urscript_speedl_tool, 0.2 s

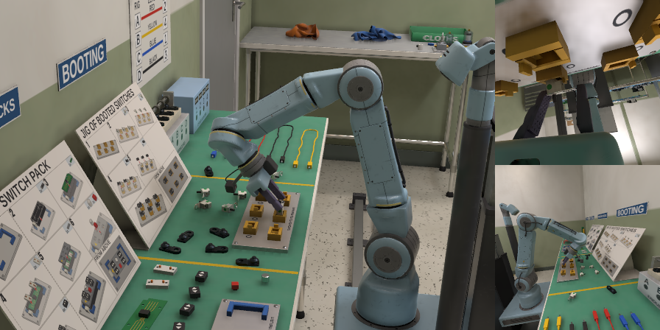R 92 675 1557, 65 76 -7, 16 -5 99, 43. Base. Camera 730, 1 36 93, 100 -2 0

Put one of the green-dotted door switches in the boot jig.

speedl(in_tool([0.019, -0.005, 0.013, 0.03, 0.00, 0.03]), a=5)
rq_move(138)
set_base([0.000, 0.000, 0.00])
